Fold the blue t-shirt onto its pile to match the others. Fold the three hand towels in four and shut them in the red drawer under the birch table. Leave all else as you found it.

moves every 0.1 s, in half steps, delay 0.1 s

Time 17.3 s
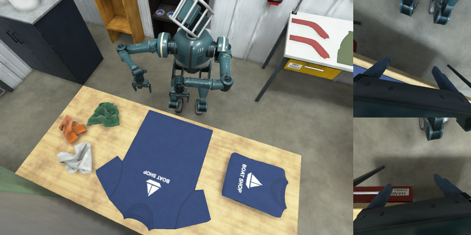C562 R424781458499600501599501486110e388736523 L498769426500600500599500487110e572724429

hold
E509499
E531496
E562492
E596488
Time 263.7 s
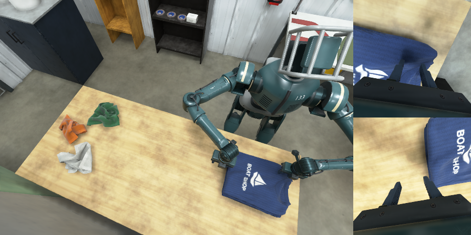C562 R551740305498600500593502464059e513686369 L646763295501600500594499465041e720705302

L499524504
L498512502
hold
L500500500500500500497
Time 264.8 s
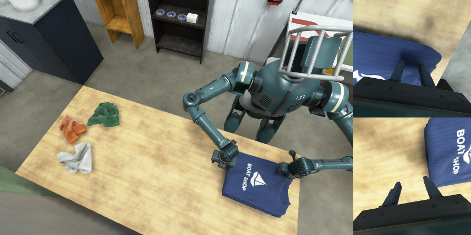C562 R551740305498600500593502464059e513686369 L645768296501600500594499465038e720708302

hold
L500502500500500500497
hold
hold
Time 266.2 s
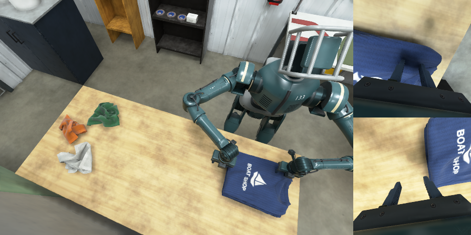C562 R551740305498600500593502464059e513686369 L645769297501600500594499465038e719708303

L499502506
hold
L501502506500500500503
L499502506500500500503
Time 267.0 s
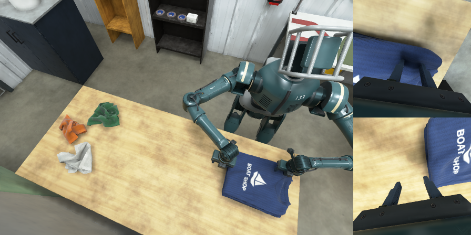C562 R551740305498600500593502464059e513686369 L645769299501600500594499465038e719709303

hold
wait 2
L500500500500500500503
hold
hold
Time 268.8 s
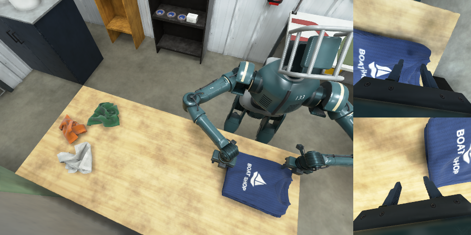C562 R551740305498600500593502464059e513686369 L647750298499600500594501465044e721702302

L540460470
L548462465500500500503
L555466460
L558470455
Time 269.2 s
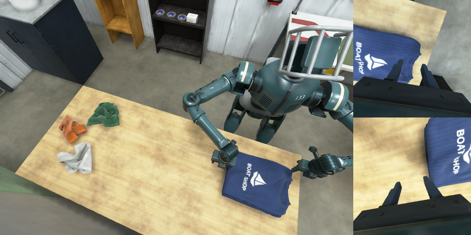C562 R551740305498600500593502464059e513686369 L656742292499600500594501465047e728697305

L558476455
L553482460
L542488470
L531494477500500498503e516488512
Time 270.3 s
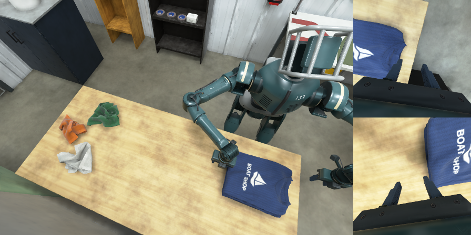C562 R551740305498600500593502464059e513686369 L671736281500600500594500465050e738693312

E469496
E437492
E403488
E379485
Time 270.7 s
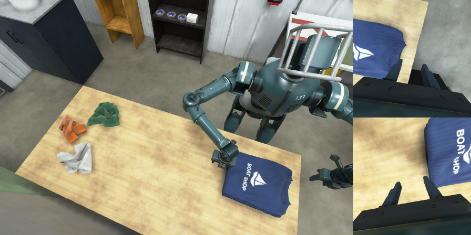C562 R551740305498600500593502464059e513686369 L671736281500600500594500465050e738693312

E371484
E380485
R500500500502500499500 E405488
E441492
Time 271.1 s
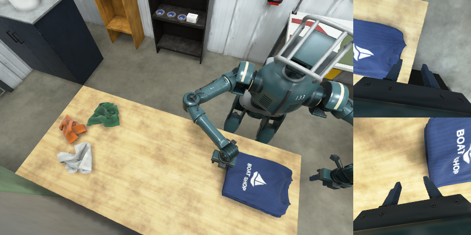C562 R551740305498600500593502464059e513686369 L671736281500600500594500465050e738693312

hold
hold
hold
hold
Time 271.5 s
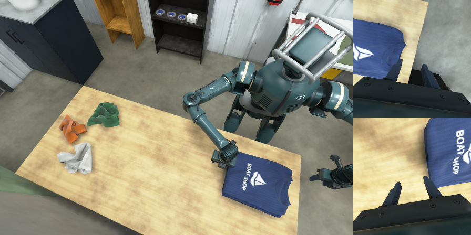C562 R551740305499600501593501464059e513686369 L671736281500600500594500465050e738693312

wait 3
B500499500
B500497500
B500494500
B500491500
B500488500
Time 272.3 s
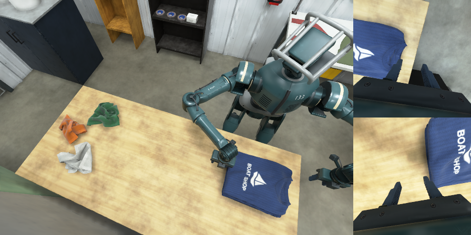C562 R550740305499600501593501464059e512686369 L670736281500600500594500465050e737693312

B499485499
B499483499
B500481500
B500479500
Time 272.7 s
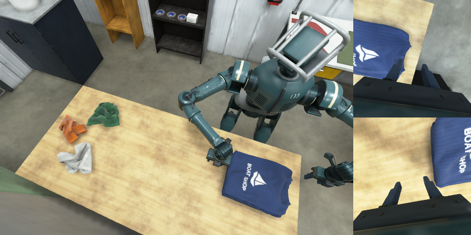C562 R544740308499600501593501464059e506686372 L664736284500600500593500464050e731693314

B499477500
B499475499
B499473499
B500471499
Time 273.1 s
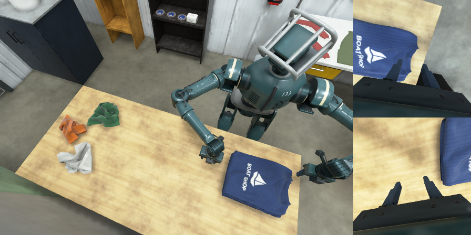C562 R535740311499600501593501464059e497686375 L655736287500600500593500464050e722693318

B500469499
B499467499
B499465500
B499464500
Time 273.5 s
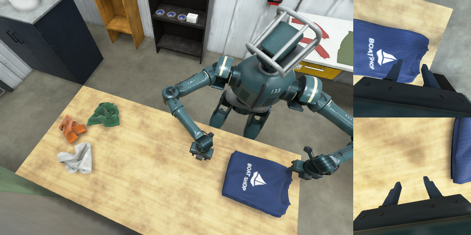C562 R523740316499600501593501464059e485686380 L642736291500600500593500464050e710693322

B499463499
B499462499
B499461499
B499461499
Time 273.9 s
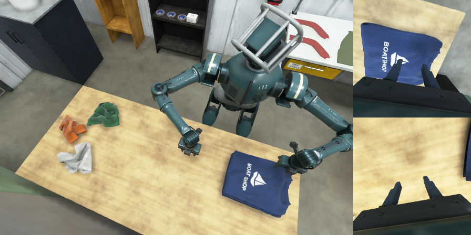C562 R508740322499600501593501464059e470686386 L628736297500600500593500464050e695693328

B499460499
B499459499
B499459499
B499459499
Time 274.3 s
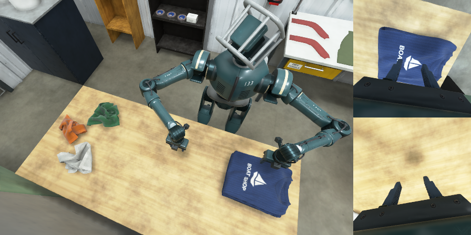C562 R492740329499600501593501463059e455686393 L611736304500600500593500464050e679693334

B499459499
B499459499
B499459499
B499459499
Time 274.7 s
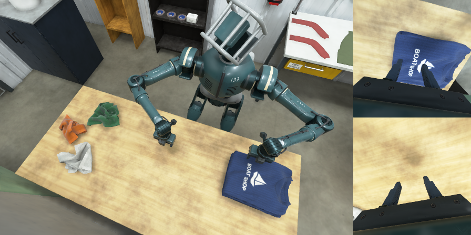C562 R475740335499600501593501463059e438686400 L595736310500600500593500463050e663693340

B499460499
B499461499
B499463499
B499464499
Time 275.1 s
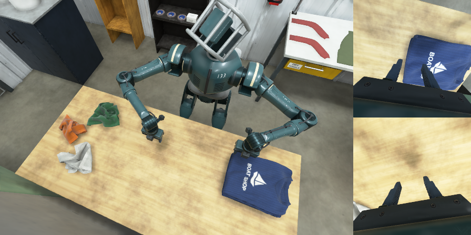C562 R459740342499600501593501463059e422686406 L579736316500600500593500463050e647693346

B499465500
B500466500
B500468499
B499469499
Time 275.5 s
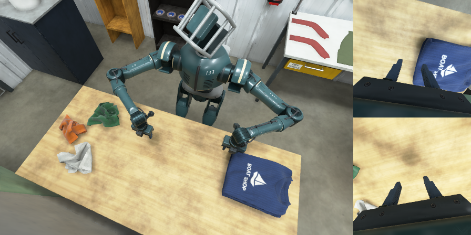C562 R445740348499600501593501463059e409686412 L565736322500600500593500463050e633693352

B499472499
B499473500
B500476500
B500478499
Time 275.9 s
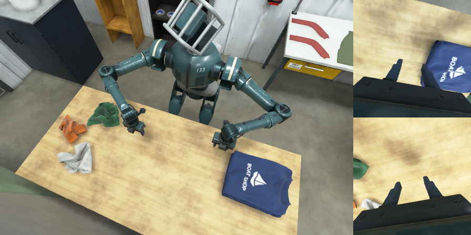C562 R433740353499600501593501462059e397686417 L553736327500600500593500463050e621693356

B499480499
B499482500
B500485500
B500487500
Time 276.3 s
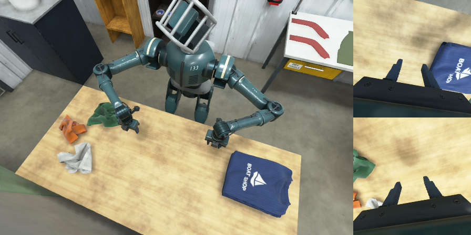C562 R425740356499600501593501462059e389686421 L545736330500600500593500463050e613693359

B500490499
B500492500
B500495500
hold
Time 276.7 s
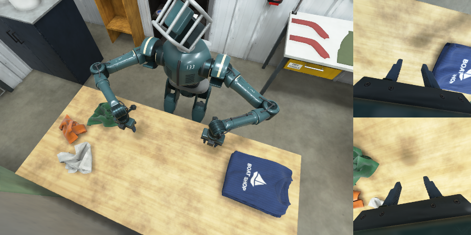C562 R421740358499600501593501462059e385686422 L540736331500600500593500463050e608693361

hold
hold
hold
hold
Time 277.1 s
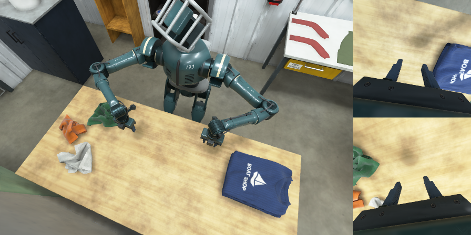C562 R421740358499600501593501462059e384686423 L540736332500600500593500463050e608693361

R492500504500506500500
R483500511500512500500
R472502517500518500500
R464504522500524500496
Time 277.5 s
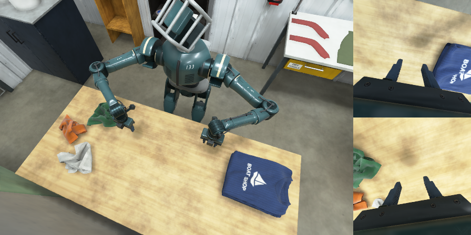C562 R418740359499600501590501457059e383686424 L540736332500600500593500463050e608693361

R456506526500530500500
R452508528500534500494
R451512530498536499500
R454514529498536499500
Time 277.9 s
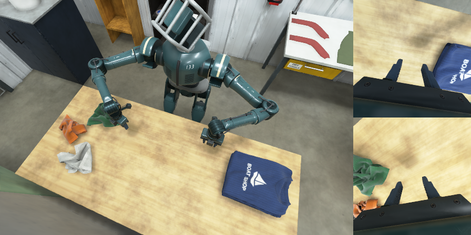C562 R409741365499600501578501438053e380687432 L540736332500600500593500463050e608693361

R457516529500536500500
R460518528500536500495
R461522527500536500500
R463522523500534500500
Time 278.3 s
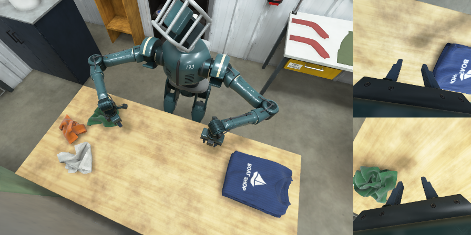C562 R400745371500600500559500419048e376688441 L540736332500600500593500463050e608693361

R466524523500536500500
R468526522500536500495
R471528522500536500500
R471530522500536500500
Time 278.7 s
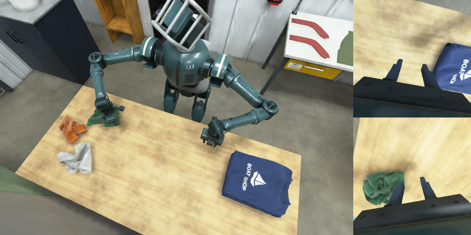C562 R393750376500600500536500407043e375690447 L540736332500600500593500463050e608693361

R475530519500536500500
R478532519500534500495
R482532517498534499500
R483534518498536499500
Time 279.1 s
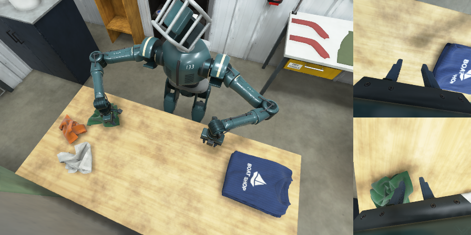C562 R388757380500600500511500401038e374692452 L540736332500600500593500463050e608693361

R484536516500536500500e498500513
R487540516500536500500
R489544512500534500500
R491554513500532500500
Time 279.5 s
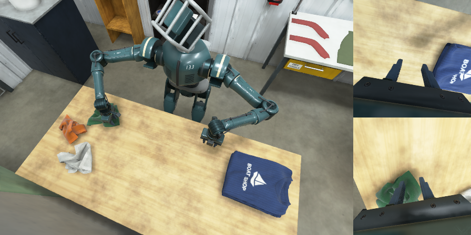C562 R385765383500600500484500401038e374693455 L540736332500600500593500463050e608693361

R492556512500530500500
R496552509500526500500
R498540506499520502500
R499528504499512502500
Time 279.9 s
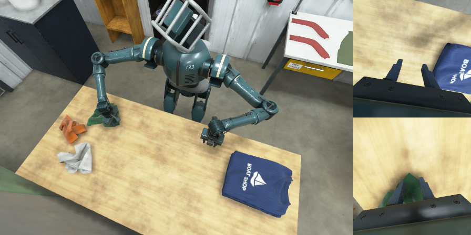C562 R383776385500600500464500407038e374696455 L540736332500600500593500463050e608693361

R501514503500506500500
hold
hold
hold
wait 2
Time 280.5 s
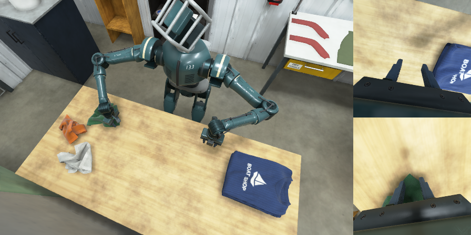C562 R383779386500600500460500408038e375698455 L540736332500600500593500463050e608693361

R500500500
R500504500
R500506500
R500506500
R500506500
R500506500
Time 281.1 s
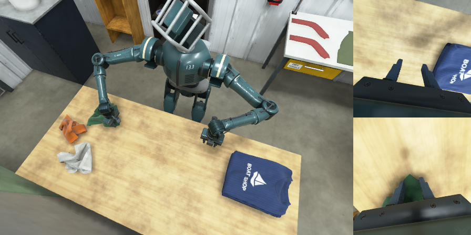C562 R383780386500600500460500408038e375698455 L540736332500600500593500463050e608693361

R500506500
R500506500
R499506502
hold
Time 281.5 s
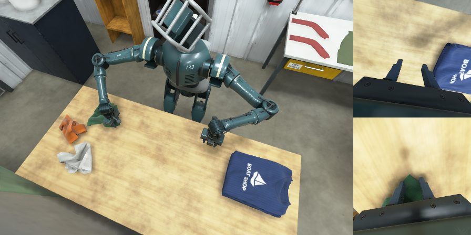C562 R383781386500600500460500408038e375698455 L540736332500600500593500463050e608693361

R500504500
hold
R500506500
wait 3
R500504500498500499493
hold
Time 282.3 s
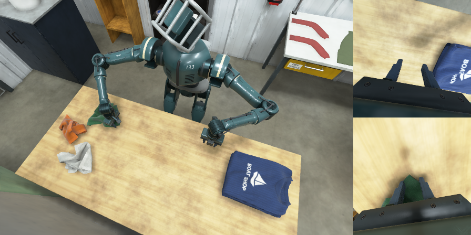C562 R383781386500600500460500408037e375698454 L540736332500600500593500463050e608693361

hold
R498504499500500500497
hold
hold
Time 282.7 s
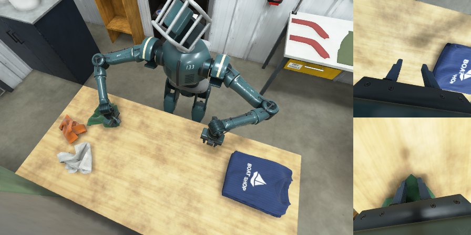C562 R383781386500600500460501408028e375698455 L540736332500600500593500463050e608693361

R500506500499500502495
hold
R500504500
hold
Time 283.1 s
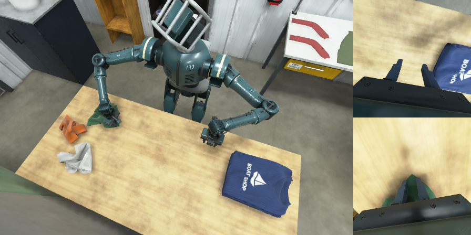C562 R383781386499600500460500408024e375698454 L540736332500600500593500463050e608693361

R500506500498500499493
hold
R497504501
hold
